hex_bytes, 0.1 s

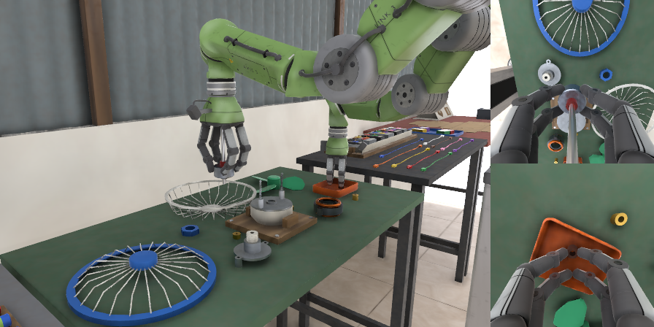R 293 350 1190, 0 100 -1, -30 -1 -95, 13, tips 19 -13 146, 18 15 147, -18 8 144, -18 -8 144. L -50 193 787, 0 100 0, -74 0 67, 22, tips 19 18 146, 18 -19 146, -18 -20 146, -18 19 146. Base. Camera 1143, 0 23 97, 100 1 0

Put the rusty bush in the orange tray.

801800816800800800FFF8007EE80D800824813800800800800800800800800800800800800F2080080080080080080080080080080080080C800800800
